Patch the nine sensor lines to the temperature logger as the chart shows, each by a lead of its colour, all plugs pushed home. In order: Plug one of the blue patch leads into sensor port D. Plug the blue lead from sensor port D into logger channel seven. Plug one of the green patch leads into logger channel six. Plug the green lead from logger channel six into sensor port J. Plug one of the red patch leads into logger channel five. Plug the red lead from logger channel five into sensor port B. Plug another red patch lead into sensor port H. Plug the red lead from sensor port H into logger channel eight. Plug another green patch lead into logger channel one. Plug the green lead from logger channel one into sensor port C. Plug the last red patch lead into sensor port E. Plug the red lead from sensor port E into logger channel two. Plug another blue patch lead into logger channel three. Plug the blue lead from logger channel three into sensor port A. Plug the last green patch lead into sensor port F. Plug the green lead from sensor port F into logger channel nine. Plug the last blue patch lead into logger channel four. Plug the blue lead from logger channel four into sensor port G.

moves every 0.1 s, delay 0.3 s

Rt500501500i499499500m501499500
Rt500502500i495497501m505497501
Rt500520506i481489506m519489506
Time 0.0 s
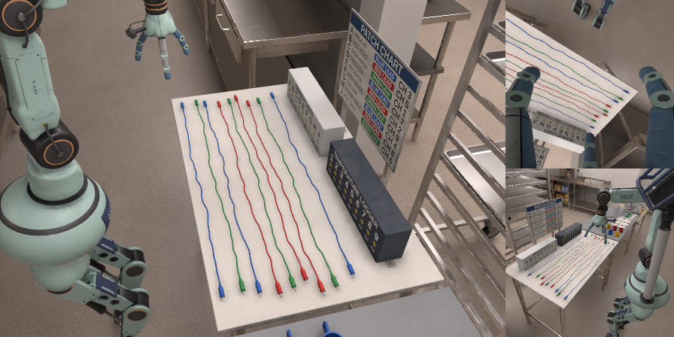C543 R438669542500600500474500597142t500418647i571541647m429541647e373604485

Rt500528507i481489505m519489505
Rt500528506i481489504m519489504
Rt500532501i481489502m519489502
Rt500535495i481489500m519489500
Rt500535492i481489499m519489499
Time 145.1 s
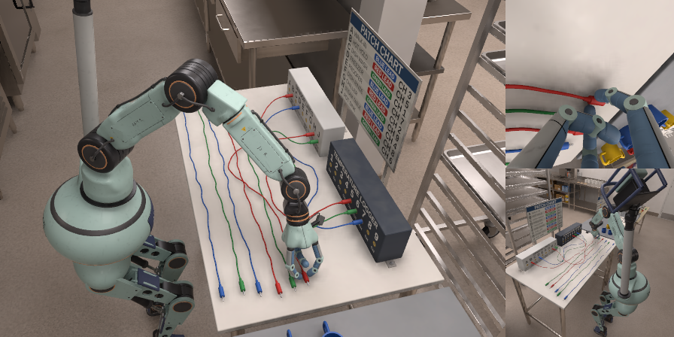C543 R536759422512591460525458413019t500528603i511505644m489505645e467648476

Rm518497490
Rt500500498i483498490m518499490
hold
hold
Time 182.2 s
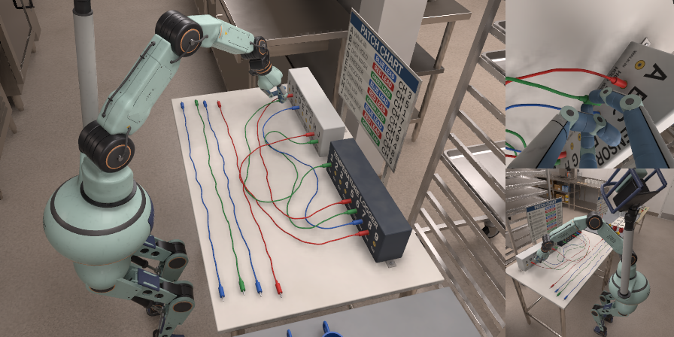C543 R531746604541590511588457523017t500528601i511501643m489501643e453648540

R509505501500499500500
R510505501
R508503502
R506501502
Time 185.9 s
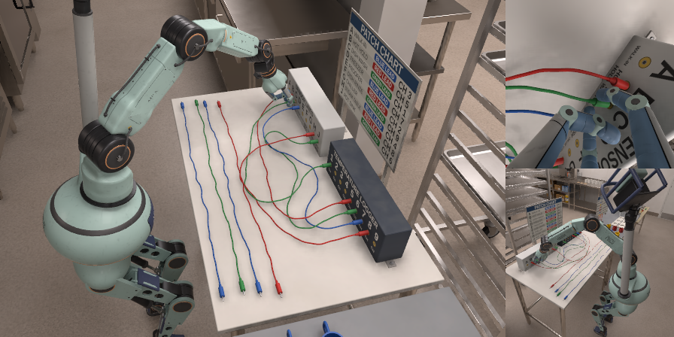C543 R533749604541591509588458521029t500528603i516510646m483509646e455651542

Ri492495501m508496500
Rm508496501
Ri492495500m508496500
Ri492496499m508496499
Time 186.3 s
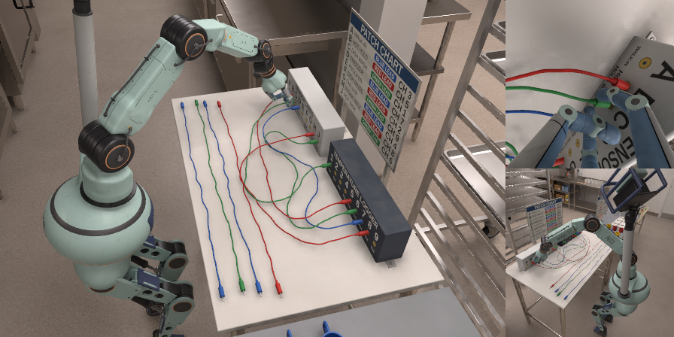C543 R533749604541591510588458522027t500528603i516509647m484509647e455651542

Ri489495496m511495497
Ri486495495m512496497
Ri485496493m514496495
Rt500500499i484497492m516497493
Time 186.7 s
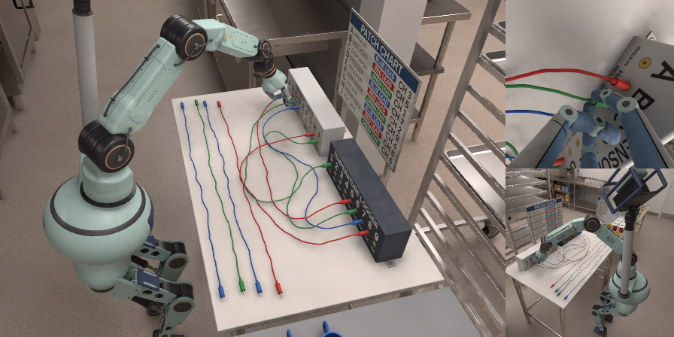C543 R533749604541591510588457522017t500528603i509504648m490504648e455651542

Ri485499492m516499492
hold
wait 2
R501499500
R502498501
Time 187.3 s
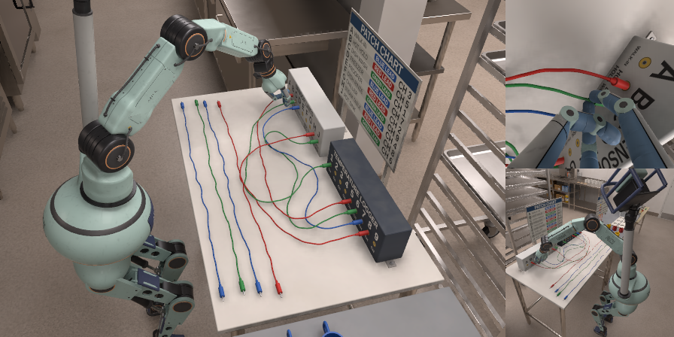C543 R533749604541591510588457522015t500528602i509503648m491503648e455651542

R504498501
R506498502
R508499502
R508499502
R509500502t500500499i498506500m502506500
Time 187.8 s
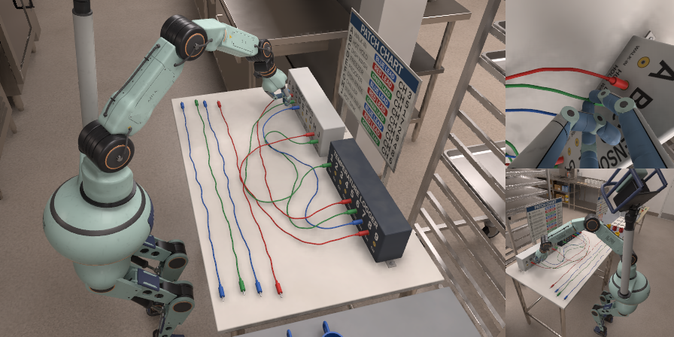C543 R534749604541591510588458522014t500528602i509501647m491502648e455652542

R509500502i496512500m503511499
R507500502i496515501m503515500
Rt500500501i497515502m502516501
Rt500500502i497515502m503515501
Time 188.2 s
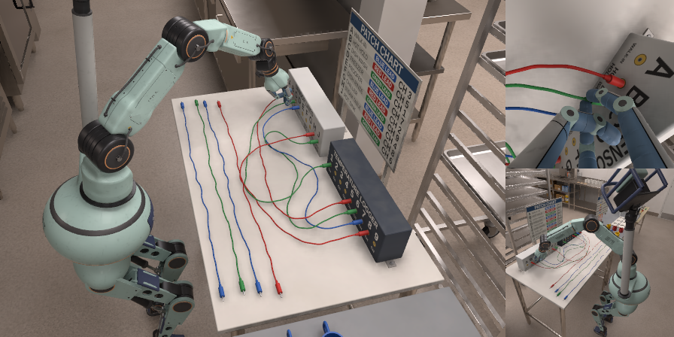C543 R536748605541591509588458522016t500528601i509497646m491497646e456653543

Ri497515503m504515502
Ri505512501m495513501
Rt500500498i504510499m496511499
Ri505510499m496510499
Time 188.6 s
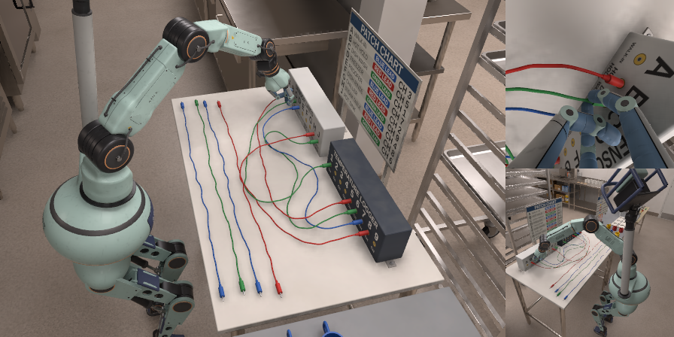C543 R536748605541591509588458522016t500528602i509501646m490502646e456653543

Ri506507499m492504499
Ri510500498m494497500
Ri506498500m497496501
Rt500500501i501498501
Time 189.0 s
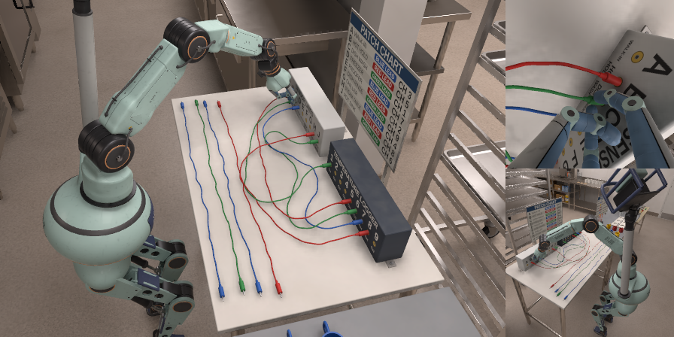C543 R538748605541591510588458522026t500528601i513510645m487512645e457654543

Ri498499502m502499501
Rt500500502i497500502
Ri498500501m501501501
hold
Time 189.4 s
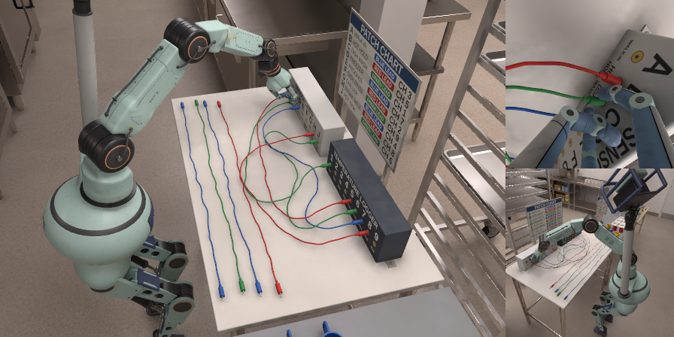C543 R537748605541591510588458522031t500528601i519509645m482509646e457654543

Ri499500500
hold
R499498500
R495492499500498500500
R489485497500496500500
R481480496500492500500
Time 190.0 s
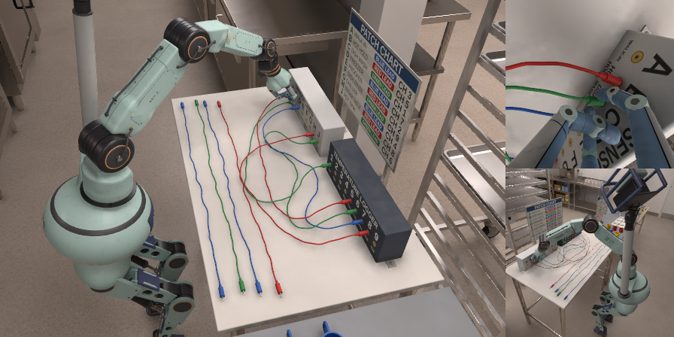C543 R537748605541591510588458522029t500529603i517509647m483509647e457653543

R475481497500487500500
R472489500500484501500
R473498502500483501500
R475502502500482500500
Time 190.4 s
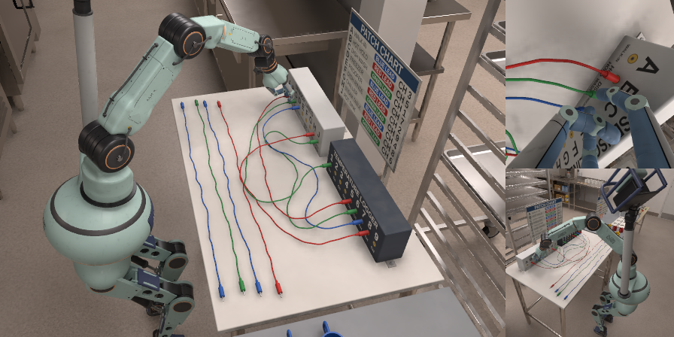C543 R531741604541590514585457530029t500529603i517509647m483509647e451645538

R474502502500481500500
R473501502500481501500
R474501503500481501500
R474502503500481500500
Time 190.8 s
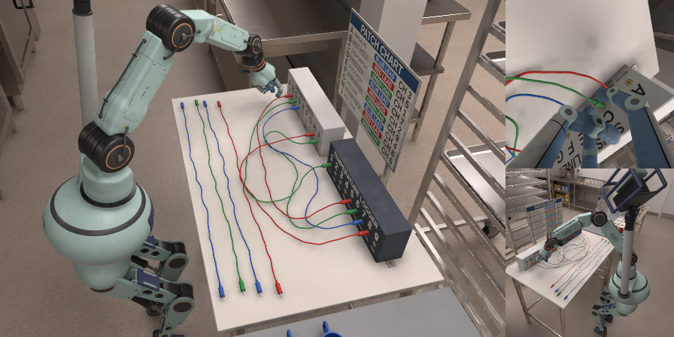C543 R519740605535590524574457552029t500528603i517509647m483509647e446639533

R474503502499482500500
R474502502500482501500
R473502503500481501500
R474501503500481501500
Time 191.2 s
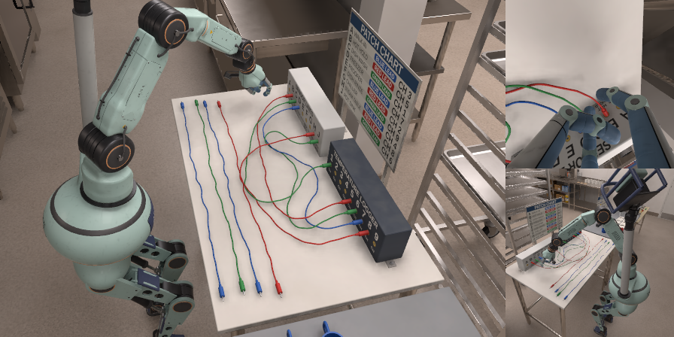C543 R507741606527590533556457571029t500529603i517509647m483509647e443635530

R474501503500481501500
R474502503500481500500
R475502503500481500500
R474502503500481500500
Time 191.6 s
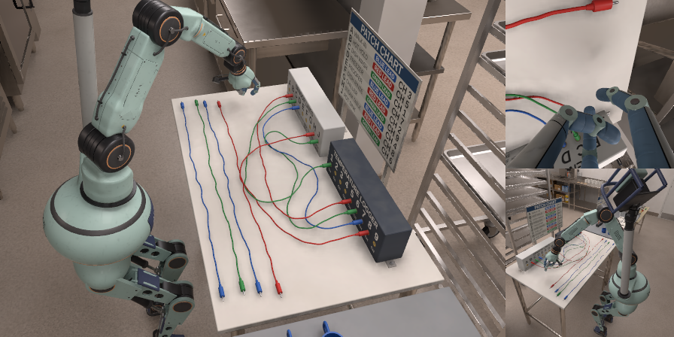C543 R495742608516591539534458584029t500528603i517509647m483509647e440633529

R474501503500481501500
R474502503500481501500
R475505504500481500500
R480514506500484500500
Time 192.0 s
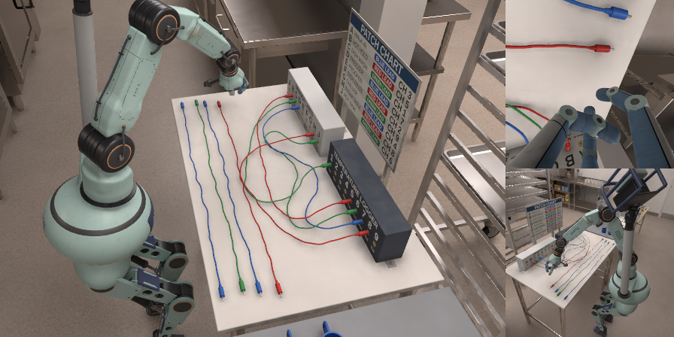C543 R483742609505591542509458590029t500529603i517509647m483509647e439632528

R486523508500486501500
R492524508500490501500
R497519506500495500500
R499509502
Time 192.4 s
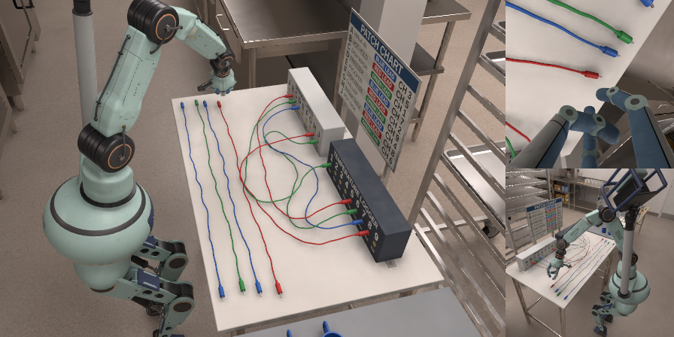C543 R473747612493591542485458589029t500528603i517509647m483509647e440634532

R500503500500499500500
hold
R500500500
hold
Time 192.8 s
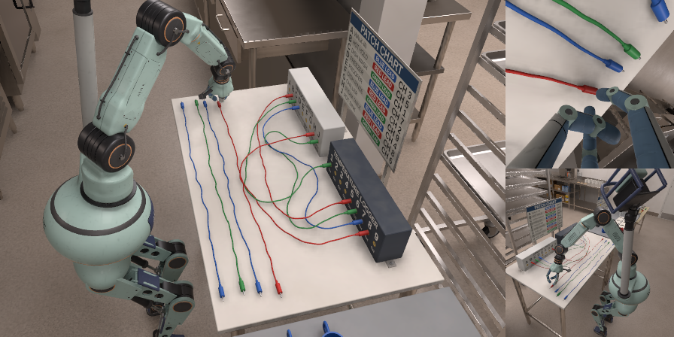C543 R471753614490591541479458588029t500529603i517509647m483509647e442637535

R499502500
R500505500
R500506500
R500505499
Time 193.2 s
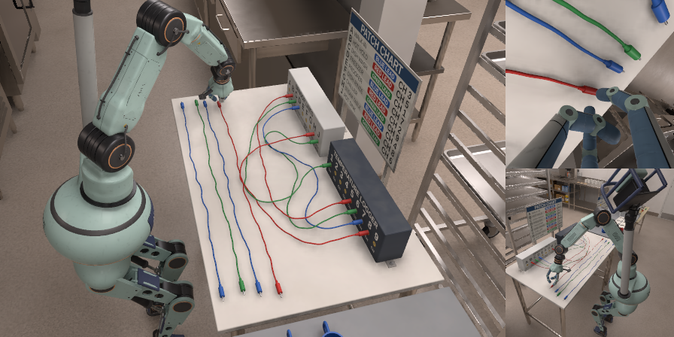C543 R471754614490591541479458588029t500529603i517509647m483509647e442637535

R499505499
R499505500
R500506500
R500506500
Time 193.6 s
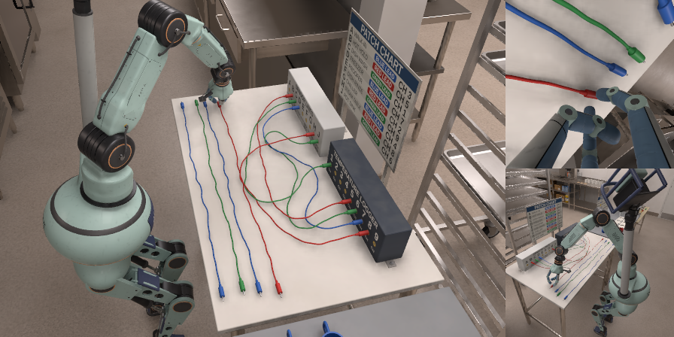C543 R471756613490591541479458588029t500528603i517509647m483509647e443638536

R500505500
R500503500
R500502500
R500502500
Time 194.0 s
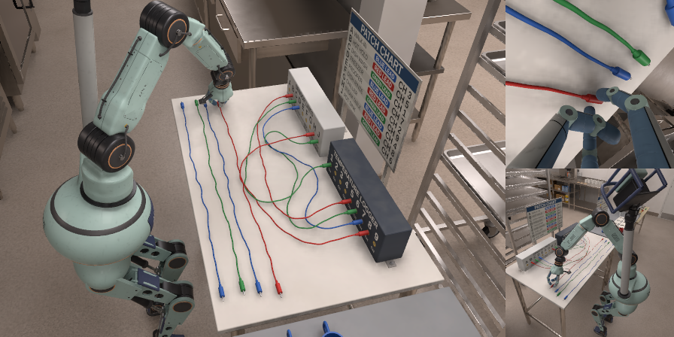C543 R471759613490591541479458588029t500529603i517509647m483509647e444639537

R500502500
R500502500
R500500500
Rm501500500
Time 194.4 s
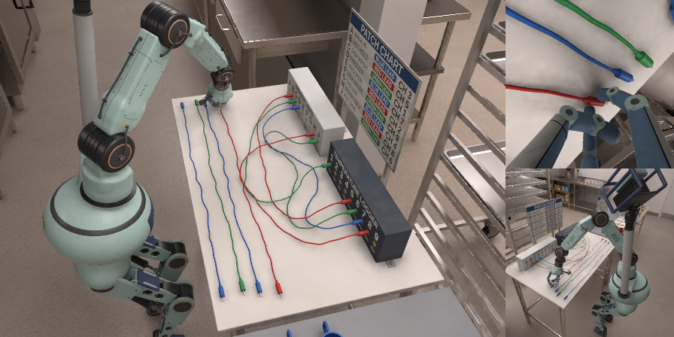C543 R471759613490591541479458588029t500528603i517509647m483509647e444640537

hold
hold
hold
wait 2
R500499500
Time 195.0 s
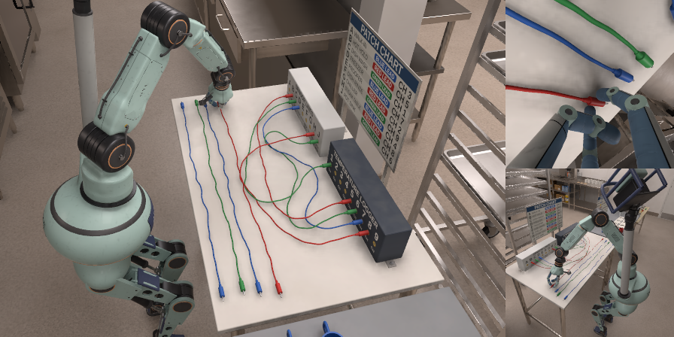C543 R471759613490591541479458588028t500528603i517510647m484510647e444640537

hold
Rm499500500
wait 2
Ri492495500m508495500
Ri484491491m516491491
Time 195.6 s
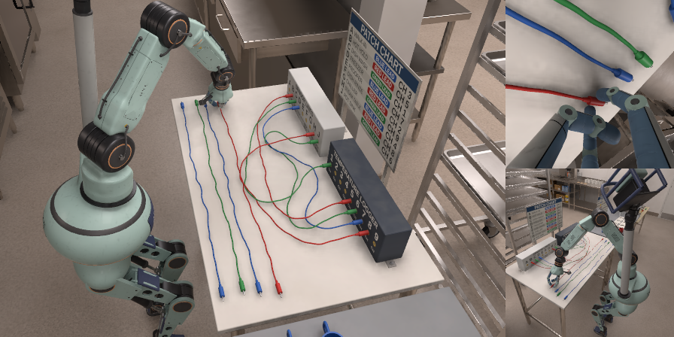C543 R471759613490591541479458588029t500529603i517510647m484510647e444640537

Ri484491491m516491491
Ri484491490m516491490
Ri482495489m518495489
Ri481498489m519498489
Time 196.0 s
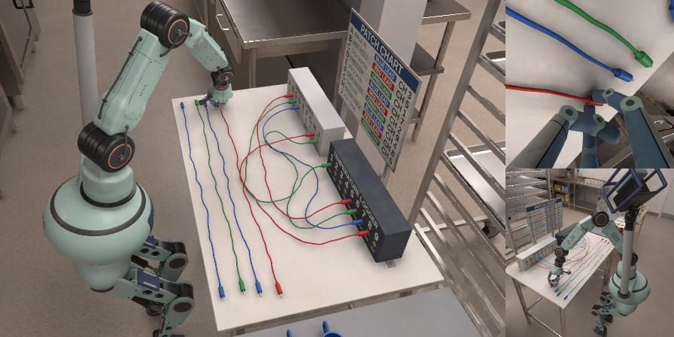C543 R471759613490591541479458588019t500529603i511503644m489503644e444640537

Rt500500499
Rt500500498
Rm518499490
hold
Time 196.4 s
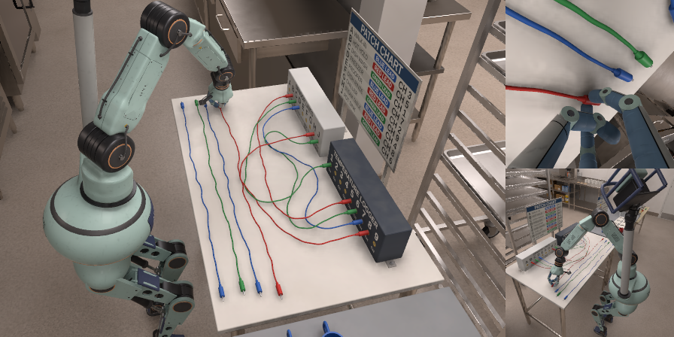C543 R471759613490591541479458588017t500528602i511501643m489501643e444640537

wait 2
R500491500500502499500
R501481499500505499500
R506477496500510500500
R512478493500514500500
R519485489500516500500
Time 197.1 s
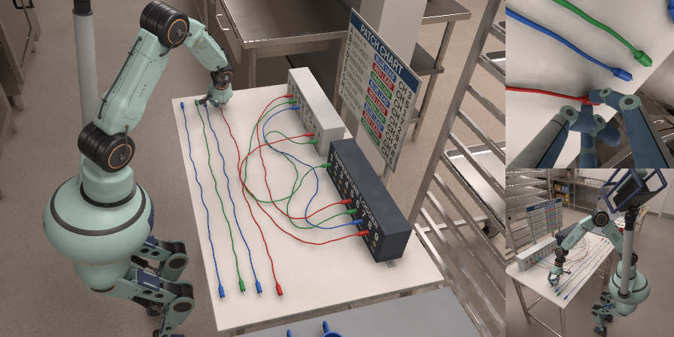C543 R471756613492591541480458589017t500528601i511501643m489501643e442637535

R523492487500517500500
R525495486500518500500
R525496486500519500500
R526496486500519500500
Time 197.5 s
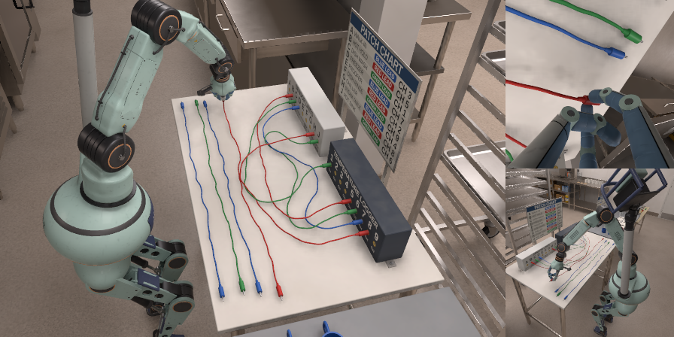C543 R478748610501591542500458591017t500528601i511501643m489501643e440633530

R526496486500519499500
R525496486500518499500
R525496486500518500500
R525496486500519500500
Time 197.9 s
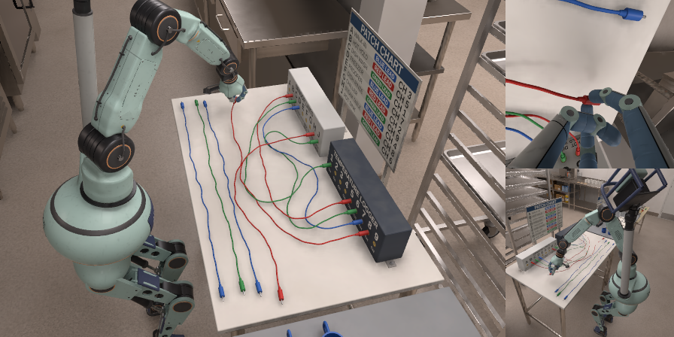C543 R489747603512590541525457587017t500528601i511501643m489501643e440632527

R525496487500519499500
R525495487500518499500
R525495486500519500500
R525496486500519500500
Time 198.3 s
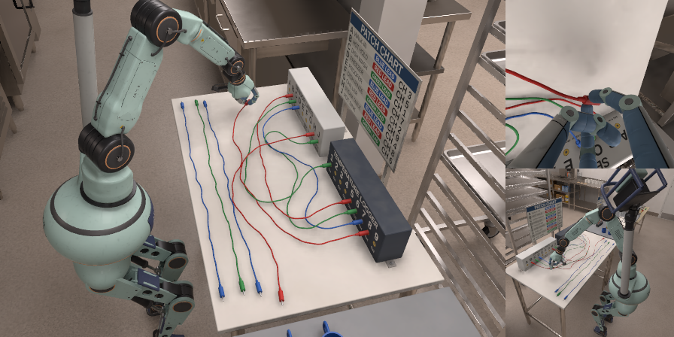C543 R500745597523590536548457576017t500528601i511501643m489501643e441632525

R525496487500518499500
R525496487500519499500
R525495487501519499500
R526496487501518500500
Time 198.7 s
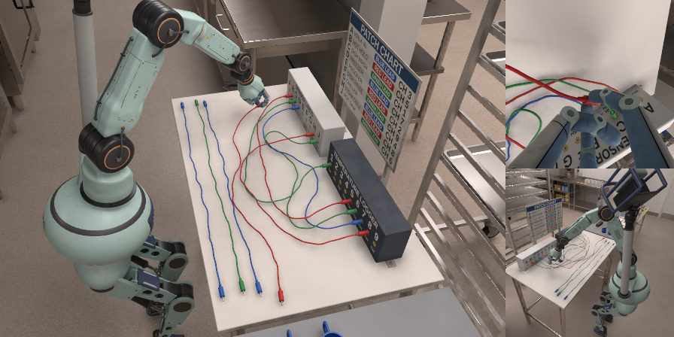C543 R512743591533590528568457560017t500528601i511501643m489501643e443633525

R527497488500518500500
R528504492500517499500
R529510498500514499500
R523512502500509500500
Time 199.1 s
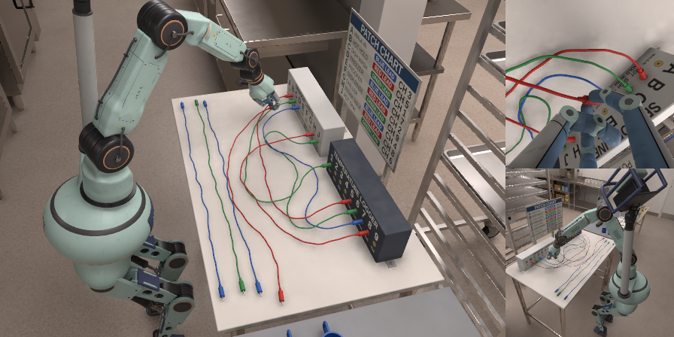C543 R523741585540590519581456538017t500528601i511501643m489501643e446635526

R517511503500505500500
R508506501
R502502500500501499500
hold
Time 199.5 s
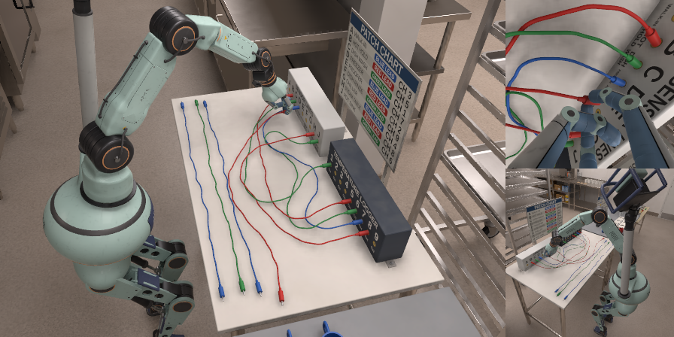C543 R535745584542590511587456523017t500528601i511501643m489501643e453642530

hold
R504503501500500499500
R508506502500500498500
R509505502
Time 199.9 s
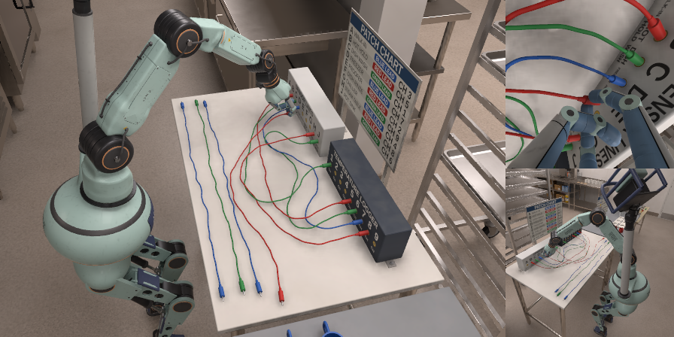C543 R536746584543590511587456522017t500528601i511501643m489501643e453642530

R508503502
R507502501
R507500501
R506500502
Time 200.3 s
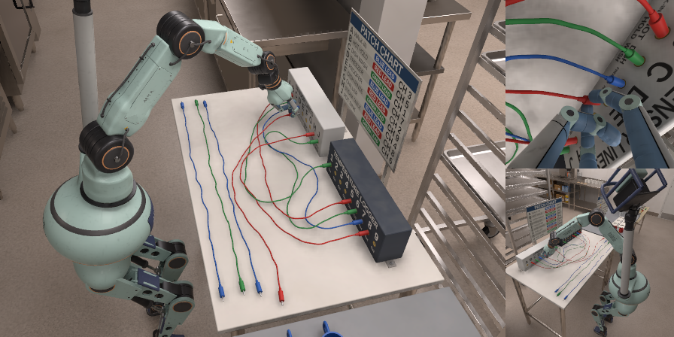C543 R539748585545589511586454522017t500528601i511501643m489501643e455645532

R506500502
R506499502
R506499502
hold
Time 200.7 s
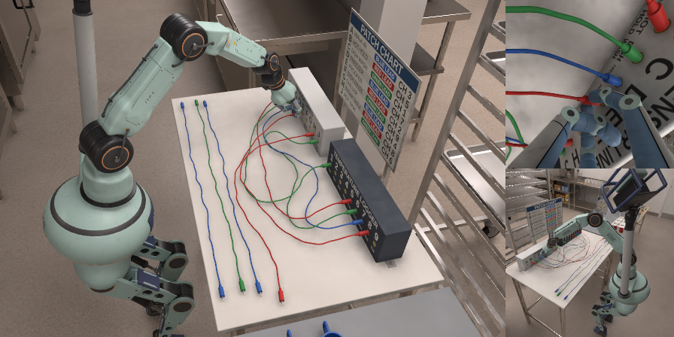C543 R542748585544589510586454522017t500528601i510501643m489501643e457646532

hold
R500500500
R499500500
hold
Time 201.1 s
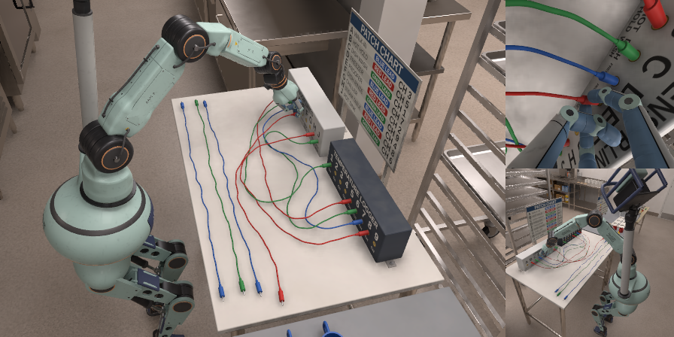C543 R543748586544589510586454522017t500528601i511499642m489499642e457647533

hold
Rt500499499i501503498m499503498
R500500500t500499500i508504499m492504499
Ri508504499m492505499
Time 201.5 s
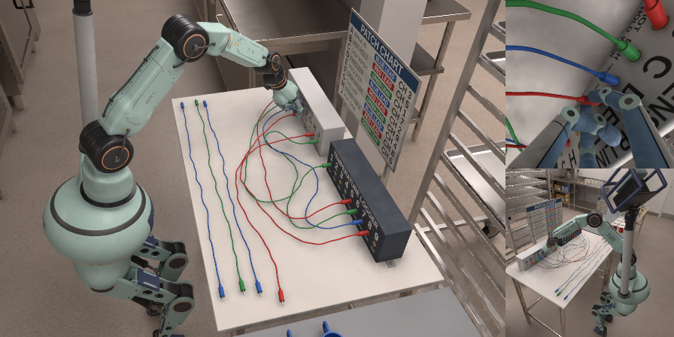C543 R543748585545589511586454522017t500528601i511500643m489500643e457647532

Rt500500501i508504499m492504499
Rt500501501i505505503m496505503
Rt500501502i500505504m500504504
Ri497503503m504503503
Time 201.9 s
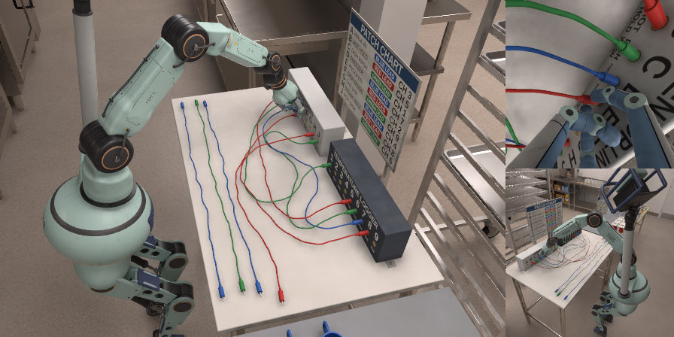C543 R543748585545589511586454522025t500528600i517503641m483504641e457647532

Ri497502503m503502503
hold
hold
hold
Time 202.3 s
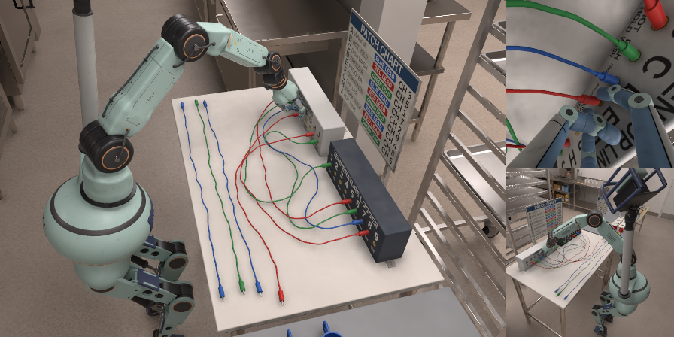C543 R543748585545589511586454522029t500529602i518508644m482508645e457647532

R494501499500500501500
R489502497500500502500
R489502496499500503500
R491502497
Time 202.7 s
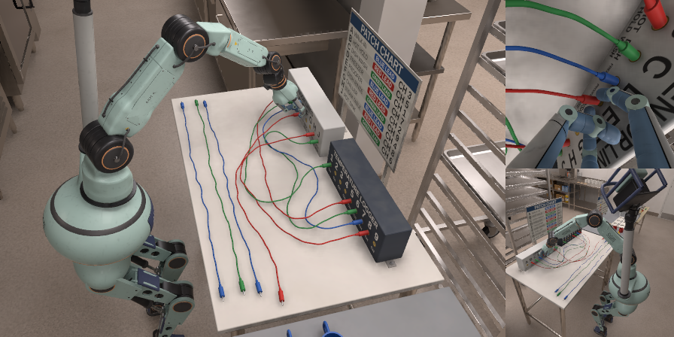C543 R542748585544589511586455522029t500529603i517509646m483509647e457646532

hold
R499500500500500501500
R500500500
hold
